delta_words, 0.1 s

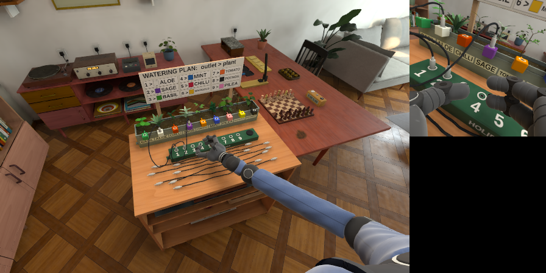R -20 820 715, -59 30 75, 72 -21 66, 24, tips 0 -23 159, 15 22 160, -15 23 160. Base. Camera 921, 0 73 69, 100 0 0

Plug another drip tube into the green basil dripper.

R right 52 up 6 near 4 tipnear 3 ccw 2 tipright 9 close 1t500500500i500500500m500498500 B500500500
